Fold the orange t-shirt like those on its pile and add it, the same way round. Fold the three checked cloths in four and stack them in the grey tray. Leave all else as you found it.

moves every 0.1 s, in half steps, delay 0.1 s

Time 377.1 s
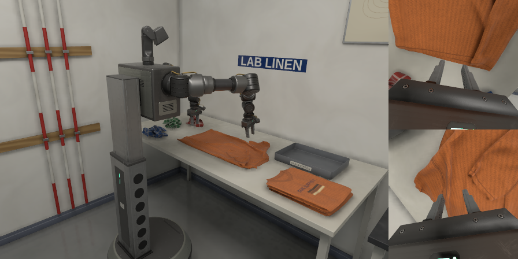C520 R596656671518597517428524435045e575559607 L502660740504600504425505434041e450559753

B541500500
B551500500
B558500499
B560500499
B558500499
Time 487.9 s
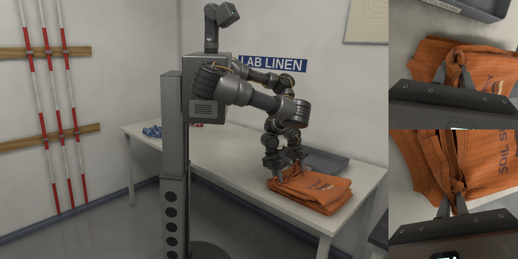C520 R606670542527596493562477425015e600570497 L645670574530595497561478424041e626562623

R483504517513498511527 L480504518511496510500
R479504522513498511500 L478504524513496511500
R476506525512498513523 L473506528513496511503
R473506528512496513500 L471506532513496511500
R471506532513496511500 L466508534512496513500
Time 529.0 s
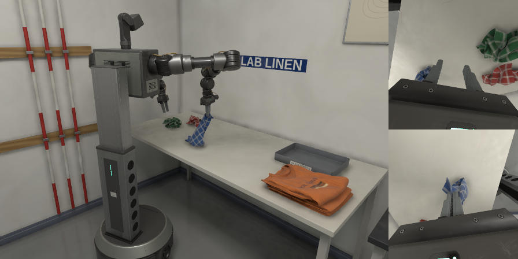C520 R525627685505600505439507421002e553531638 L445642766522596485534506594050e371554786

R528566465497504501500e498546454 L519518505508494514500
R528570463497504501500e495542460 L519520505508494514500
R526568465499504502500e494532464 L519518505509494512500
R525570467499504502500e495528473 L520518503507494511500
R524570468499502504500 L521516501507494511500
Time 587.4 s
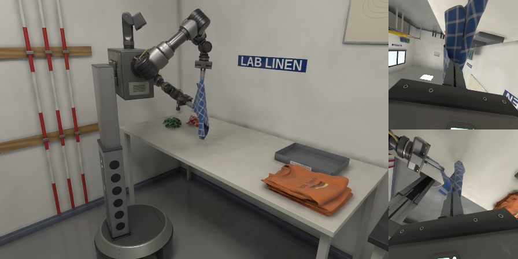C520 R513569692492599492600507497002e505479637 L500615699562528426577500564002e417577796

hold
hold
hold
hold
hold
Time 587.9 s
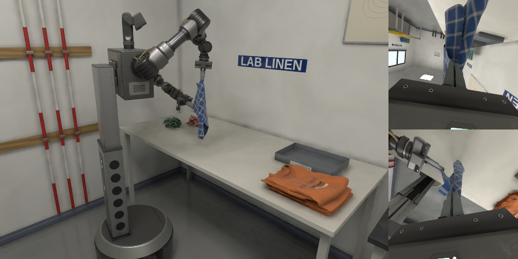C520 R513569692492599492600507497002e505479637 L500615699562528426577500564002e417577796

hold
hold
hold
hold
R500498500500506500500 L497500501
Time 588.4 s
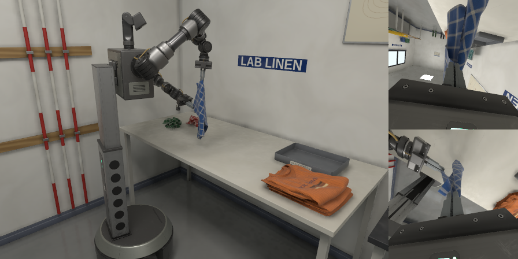C520 R513569692492599492600507497002e505479637 L500615699562528426577500564002e417577796

R500500500500510500500 L497498503502502501500
R500500500501518498500 L495498507505502504500
R499500497501526496500 L496496511507504505500
R499500497501534496500 L493496514511504506500
R499502496501538496500 L492496516511504506500
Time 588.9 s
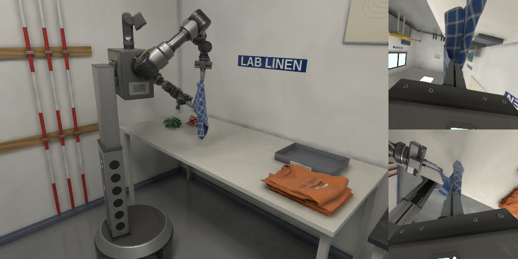C520 R513569692493600494598506480002e507480635 L499615701560532427578499563002e418574797

R499502497499540496500 L491494518512504507500
R499502497502542494500 L491494520512504509500
R499500497502542494500 L491490520512506509500
R499500496501542496500 L491490518512506509500
R499500497501542496500 L492488516512506507500
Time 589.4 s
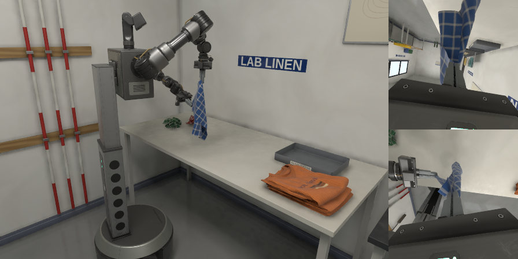C520 R513569692495600497588503452002e509482633 L497613705555542428580498560002e418568800

R499502497501542496500 L491488518512504507500
R499502497502542494500 L491488518512504507500
R497502497502542494500 L489488517512504507500
R497502497502542494500 L489488517512506507500
R498502495501542496500e502500494 L489488519512504509500
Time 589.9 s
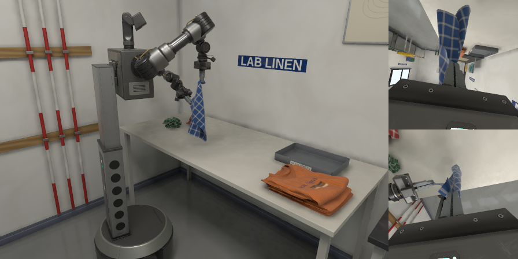C520 R512570691499600500564501423002e512484630 L495610710550553431582496557002e419557802

R499502496501542498500 L491486520514504509500
R499502496503542499500 L491486520516504510500
R497502497503542499500 L491484520518506509500e515444501
R498504495503542499500 L489486519518504509500e515442499
R499504497502542501500 L491482520518504509500e513442498
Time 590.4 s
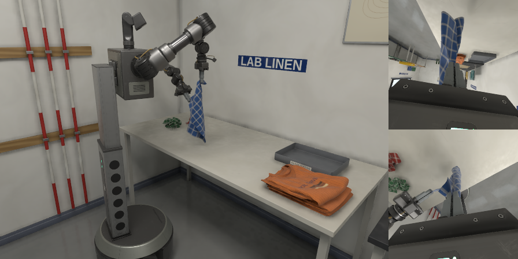C520 R512570690500600501537501407002e513484629 L493607714544563436584496554002e421549803

R497504497504542501500 L488482521517504511500e514446497
R497502497504542501500 L490478522517504511500e512450496
R498504495503542499500 L487480523520504509500
R499502496502542501500 L490476522520504509500
R497504497502542501500 L488476521518504509500
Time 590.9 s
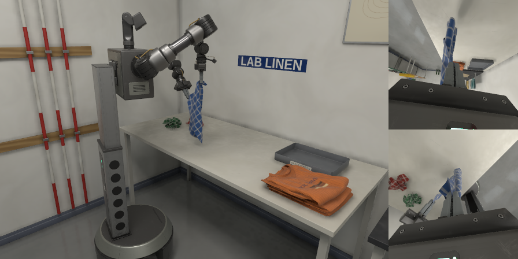C520 R512571689501600503500503400002e515487627 L490602720537576446586494551002e424534802

R497504497504542501500 L491474520518504509500
R497504497503540499500 L489474517518504509500
R496504494503540499500 L490472516517504511500
R496504494503542499500 L490472516519502511500
R495504496504544501500e503502491 L492468516522500510500
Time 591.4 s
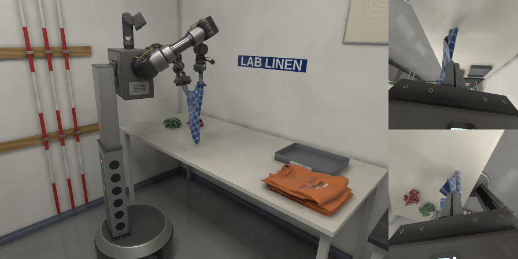C520 R511572689503600505467506406002e517489625 L488596724530585457588493547002e427522799

R495504496506542502500e497494490 L493468514524500511500
R495504496506542502500e493486489 L493466512526498512500
R493504495506542502500 L491464512526498512500
R492504497506540502500 L491460512526498512500
R492506497506542502500 L491456514526498512500
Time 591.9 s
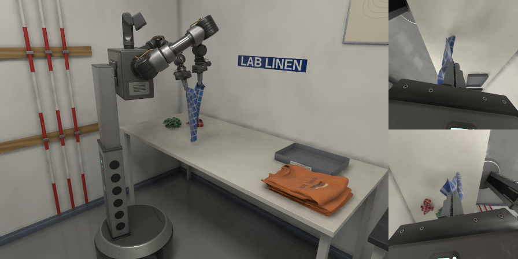C520 R510573688504600508437509423002e517488623 L486588727522594475588491547002e432507790

R492506497506542502500 L493454512526498512500e519428449
R492504497506542502500 L493454512526498512500
R491504495504536501500 L495456509524498511500
R491504495504532501500 L495462507520498509500
R494502498502524501500 L496470505514500507500
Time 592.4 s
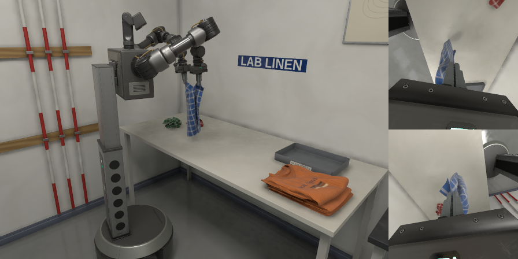C520 R508574687506599511416511447003e518490622 L484577730514599495588490547002e436493779

R496502501501516503500 L498482506509500503500
L499492504
hold
hold
hold
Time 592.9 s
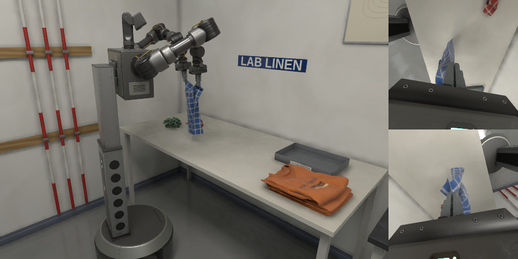C520 R507575687505599511412510453003e518490622 L484575731513599499588489547002e436490776

L501498498
hold
hold
hold
hold
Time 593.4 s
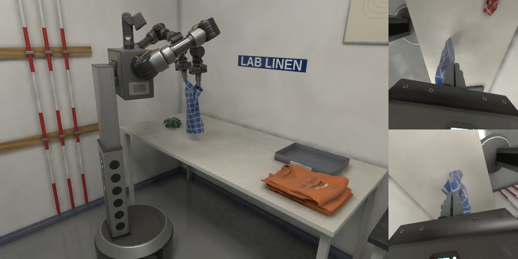C520 R507575687505599511412510453003e518490622 L484575731513599499588489546002e436490776

hold
hold
hold
hold
hold
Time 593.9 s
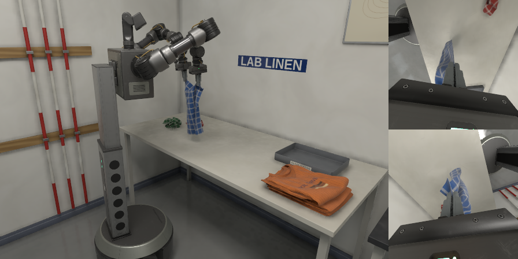C520 R507575687505599511412510453003e518490622 L484575731513599499588489546002e436490776

hold
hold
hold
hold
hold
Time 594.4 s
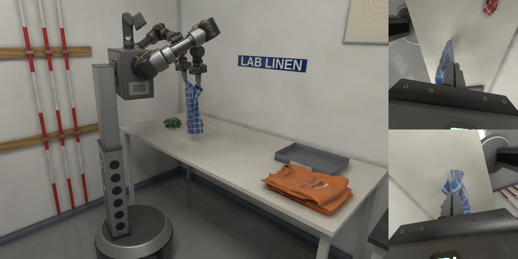C520 R507575687505599511412510453003e518490622 L484575731513599499588489546002e436490776

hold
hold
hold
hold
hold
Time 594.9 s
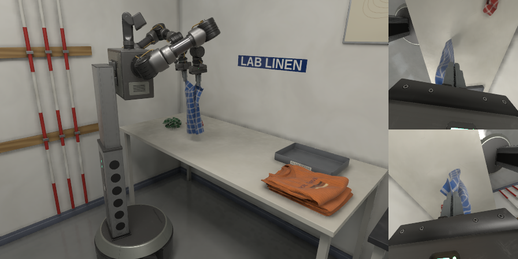C520 R507575687505599511412510453003e518490622 L484575731513599499588489546002e436490776

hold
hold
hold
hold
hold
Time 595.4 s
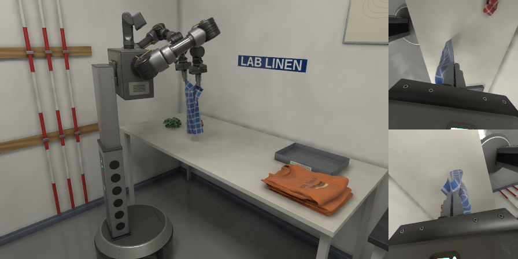C520 R507575687505599511412510453003e518490622 L484575731513599499588489546002e436490776

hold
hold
R502500494 L496500505
R503500491 L495500509
R507500488e498494487 L493500512
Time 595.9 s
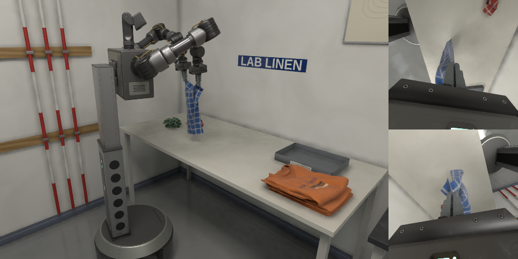C520 R508575687505599511412510453003e518490622 L484575731513599499588489546002e436490776

R507498488 L494500511
L495500509
hold
hold
R500500500
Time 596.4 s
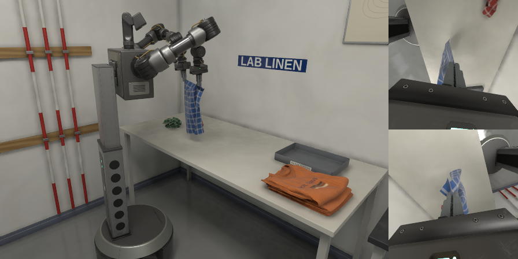C520 R508575685505599511412510453003e518490619 L483575733513599499588489546002e434490778

hold
hold
hold
hold
hold
